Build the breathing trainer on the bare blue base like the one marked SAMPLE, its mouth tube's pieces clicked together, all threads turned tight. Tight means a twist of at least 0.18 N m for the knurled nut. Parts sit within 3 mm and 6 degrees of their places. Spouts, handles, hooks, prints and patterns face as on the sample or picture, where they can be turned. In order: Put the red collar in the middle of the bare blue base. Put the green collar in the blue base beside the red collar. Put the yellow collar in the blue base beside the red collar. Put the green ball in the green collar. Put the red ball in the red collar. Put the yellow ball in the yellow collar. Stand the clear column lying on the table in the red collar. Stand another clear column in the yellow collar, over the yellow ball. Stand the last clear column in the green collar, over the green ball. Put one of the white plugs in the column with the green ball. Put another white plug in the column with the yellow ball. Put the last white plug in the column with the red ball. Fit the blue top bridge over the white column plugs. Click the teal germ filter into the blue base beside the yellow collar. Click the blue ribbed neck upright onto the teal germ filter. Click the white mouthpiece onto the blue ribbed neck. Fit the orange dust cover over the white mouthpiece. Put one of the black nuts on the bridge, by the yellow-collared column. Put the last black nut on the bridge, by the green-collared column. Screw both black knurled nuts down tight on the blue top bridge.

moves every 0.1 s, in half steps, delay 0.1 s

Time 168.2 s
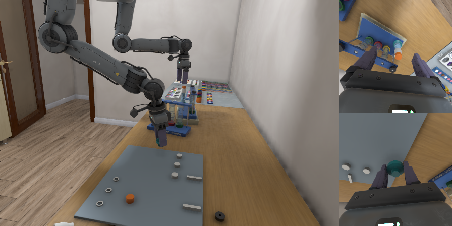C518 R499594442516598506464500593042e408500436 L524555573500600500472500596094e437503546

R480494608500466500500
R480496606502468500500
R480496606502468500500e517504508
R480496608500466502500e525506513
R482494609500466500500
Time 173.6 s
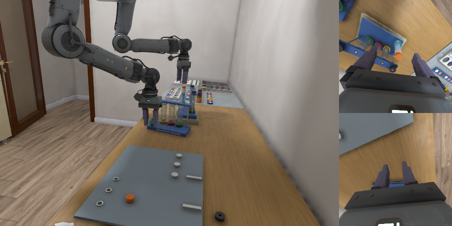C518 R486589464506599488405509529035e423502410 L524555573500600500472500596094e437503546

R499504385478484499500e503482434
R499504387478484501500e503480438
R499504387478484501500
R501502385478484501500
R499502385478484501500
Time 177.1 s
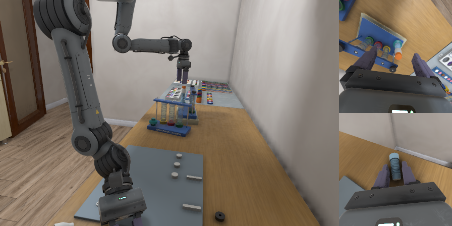C518 R490604325536557426410500456035e442489381 L524555573500600500472500596094e437503546

hold
R498500500
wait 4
R498500502500500500465
hold
R500500500
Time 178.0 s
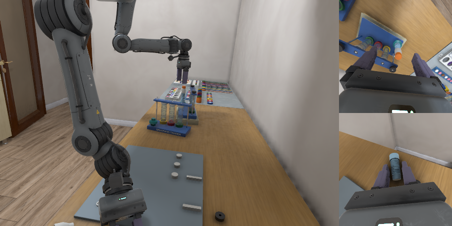C518 R490604325536557426410500457035e441489381 L524555573500600500472500596094e437503546

hold
hold
hold
hold
hold
R500490502502500500500
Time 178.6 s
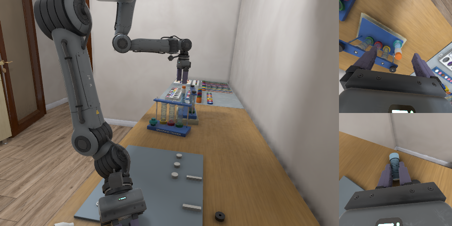C518 R490604325536557426410500457022e441489381 L524555573500600500472500596094e437503546

R499472506
R497464526508504501500
R497472566518508500500
R499482599526512499500
R497490612528514497500
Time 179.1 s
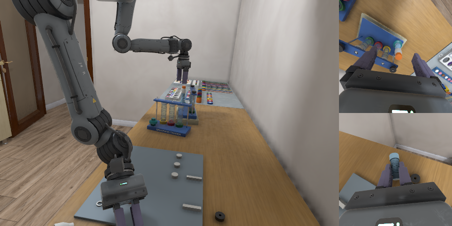C518 R489597333533563430409503460022e436481370 L524555573500600500473500596094e437503546

R497492612528514497500
R497492614530514499500
R497492614530514499500
R497492612530514497500
R497492614530514497500
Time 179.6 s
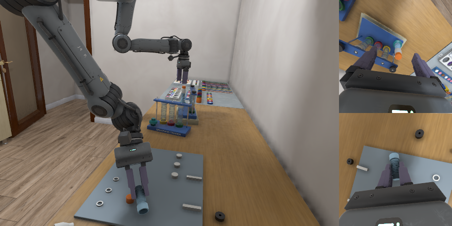C518 R489594364526580446404514475022e430477366 L524555573500600500472500596094e437503546

R497490614530514499500
R497490616530514499500
R497492614530514499500
R497490614530514497500
R497490614530514497500
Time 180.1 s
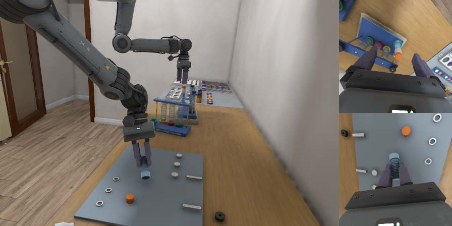C518 R488591400521593471402520495022e422482372 L524555573500600500472500596094e437503546

R497490616530514499500
R499488617530514499500
R499488615530514497500
R497488614530514497500
R497486614530514499500
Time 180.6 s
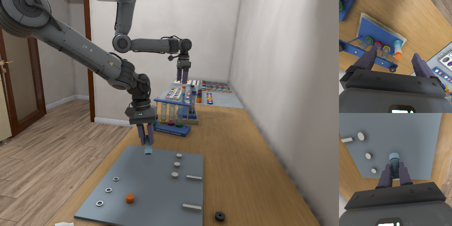C518 R487588432520598496403521515022e416490384 L524555573500600500472500596094e437503546

R499486617530514499500
R499486617530514497500
R499486615530514497500
R499486613528512499500
R499484615528512499500
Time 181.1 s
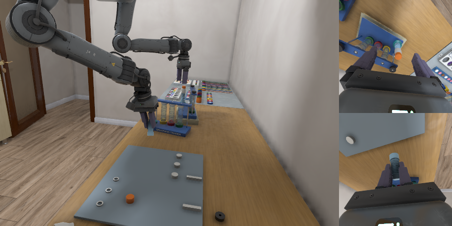C518 R487584461522596519406516532022e413495395 L524555573500600500472500596094e437503546

R499484617530514497500
R499484615530514497500
R499484611530514497500
R500484607528514497500
R498494586522510499500
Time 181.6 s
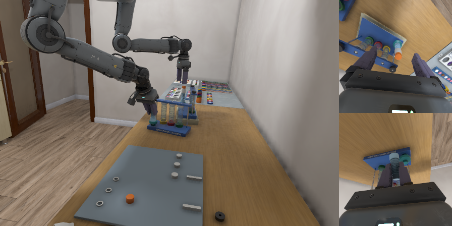C518 R486580496529585544412505548022e411500414 L524555573500600500472500596094e437503546

R500510554514506500500
R501516524508504499500
R501510508
hold
hold
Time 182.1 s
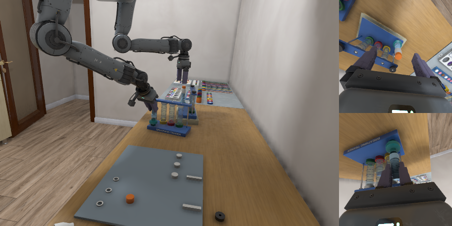C518 R486581507531580551415500553022e412501419 L524555573500600500472500596094e437503546

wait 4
R500500498
hold
hold
hold
R498506496502500500500
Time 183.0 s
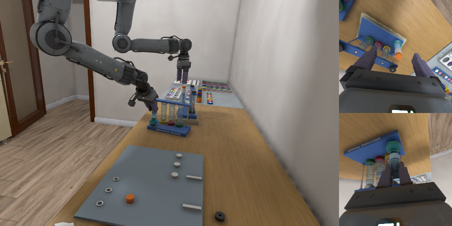C518 R487581506531580550415500552022e412501419 L524555573500600500472500596094e437503546

R497510494504500500500
R497512494504500500500
R500512498
R500514500
R500512500
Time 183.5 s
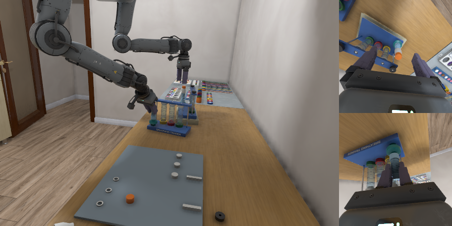C518 R486584505531579552415499552022e412501418 L524555573500600500472500596094e437503546

R500506500
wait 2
R498510498498500502500
R496516496496500502500
R495520493496500504500
R493526491
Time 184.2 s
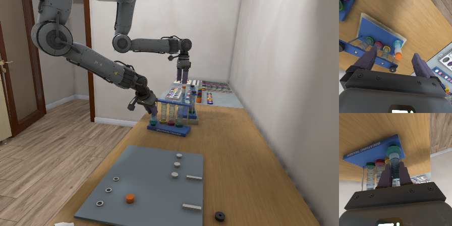C518 R486585506531579552415499552022e413501419 L524555573500600500472500596094e437503546

R493526491494500503500
hold
hold
hold
R491532489493500505500
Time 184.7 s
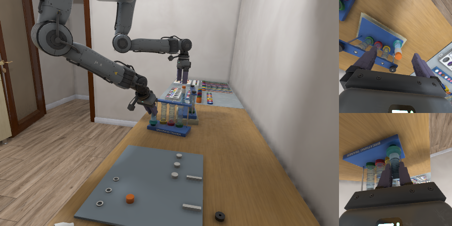C518 R486585506531579552415499552022e413501419 L524555573500600500472500596094e437503546

R489538489491500507500
R489536489
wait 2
R491528491493500505500
R495518493496500504500
R498510496498500502500
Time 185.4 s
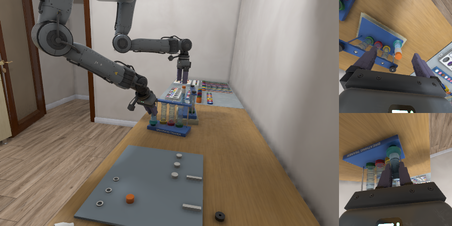C518 R486585506531580552415499552022e413501419 L524555573500600500472500596094e437503546

R500502500500500500510
R500500500500500500508
hold
hold
hold
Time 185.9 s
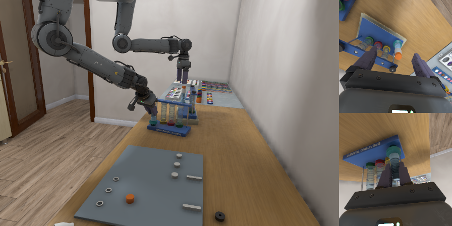C518 R486585506531580552415499552022e413501419 L524555573500600500472500596094e437503546

hold
R500496500
R500480498
R497464488498502502509
R489468454493504507500
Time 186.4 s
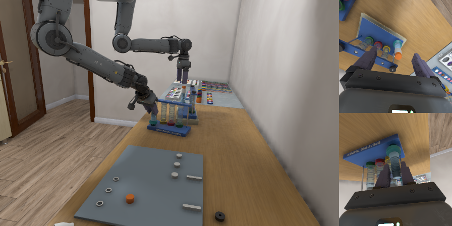C518 R486583505531579552415499552030e412501418 L524554573500600500472500596094e437503546

R481484419488504513500
R477502399484506514500
R478512393484508514500
R476516393484508514500
R474516390484506516500
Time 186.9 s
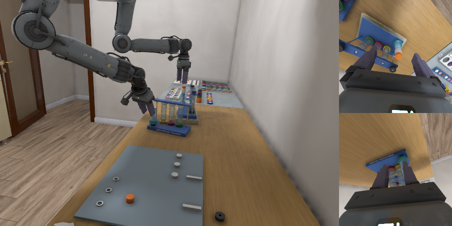C518 R481580481523589540418496557039e404496404 L524555573500600500472500596094e437503546

R474518390484506516500
R476516391482508516500
R474516390482508516500
R474516392484506516500
R474516392484506516500
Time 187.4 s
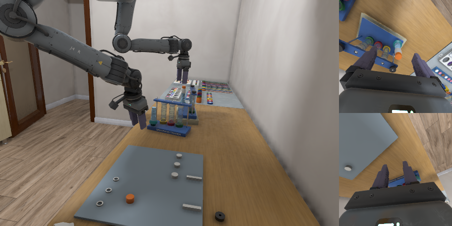C518 R474584453513596525423494563039e402491395 L524555573500600500472500596094e437503546

R474516390482508516500
R472516390482508516500
R472514390484508516500
R474514390484506516500
R474514390482506516500
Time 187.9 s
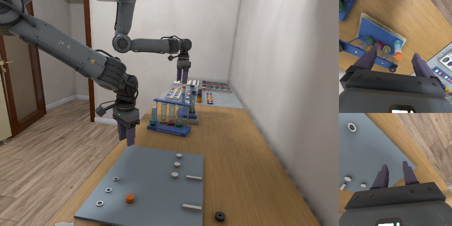C518 R466589419497600508429493570039e402486386 L524555573500600500472500596094e437503546

R474512390482508516500e508494485
R474512390482508516500
R474514390482508516500
R474512390484506516500
R474512392484506516500
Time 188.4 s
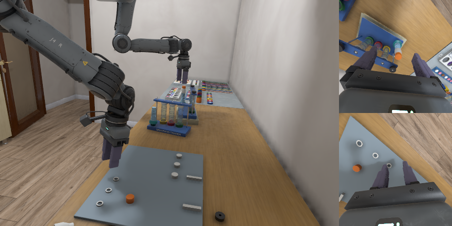C518 R459592392484598493435494576039e404485382 L524555573500600500472500596094e437503546

R474512392482508516500
R474512390482508514500
R474510392482506514500
R474510396484506516500
R477510403484506514500
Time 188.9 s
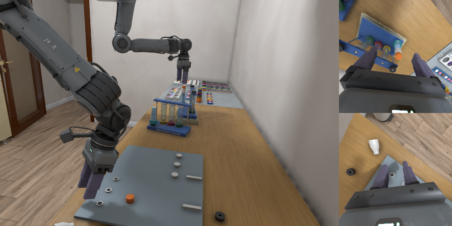C518 R451596358467592478441498581039e414483375 L524555573500600500472500596094e437503546

R482506426487504511500
R486504450491504507500
R493502475496502504500
hold
hold
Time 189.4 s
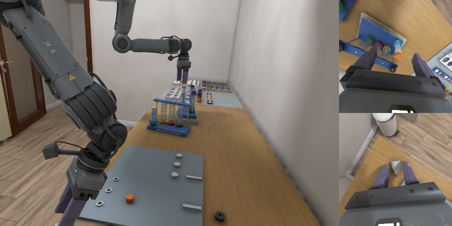C518 R447597343459587473444500583039e419483373 L524555573500600500472500596094e437503546

hold
hold
hold
R496512498
R491522495
R489526495
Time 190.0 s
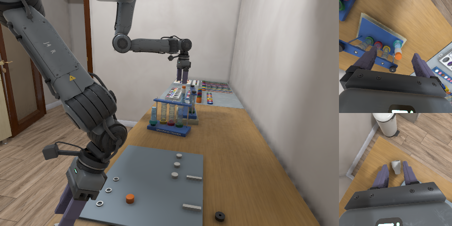C518 R447599343459587472444500583039e420484374 L524555573500600500472500596094e437503546

R489526495
R491522495
R491518495
R494512495
hold
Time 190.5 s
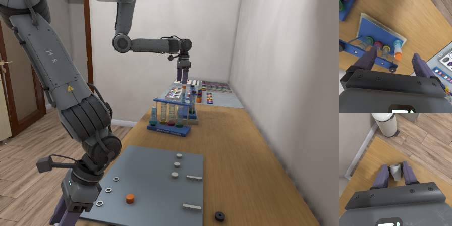C518 R444605341459587472444500583039e422485375 L524555573500600500472500596094e437503546

hold
hold
R498500500500500500461
hold
hold
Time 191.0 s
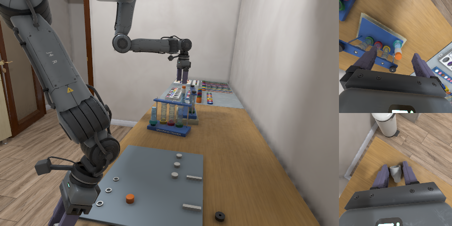C518 R444605341459587472444500583039e422485375 L524555573500600500472500596094e437503546

hold
hold
hold
R502496502
R502480504
R503466510502500496500
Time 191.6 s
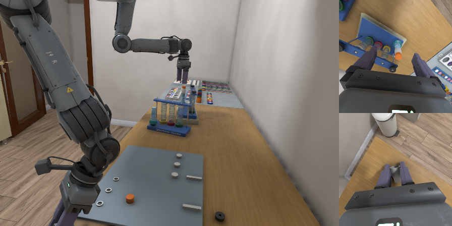C518 R444605341459587472444500583026e422485375 L524555573500600500472500596094e437503546

R509466541511498491500
R519474577518496484500
R527484600523496478500
R528488606525496479500
R530488606525494477500
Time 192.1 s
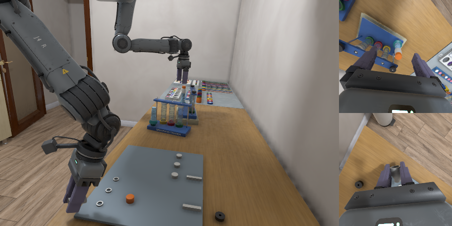C518 R448597357471594482442497581026e410481373 L524555573500600500472500596094e437503546

R530488608525494477500e458494515
R528486608525494477500e462498520
R530486606525494477500
R530486606525494477500
R530486608525494477500
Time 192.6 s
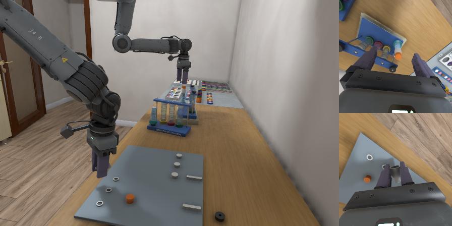C518 R457593389494600506435492576026e398479379 L524555573500600500472500596094e437503546

R528484608525496477500
R528484606525496477500
R528484606525494477500
R530482606525494477500
R530482608525494477500
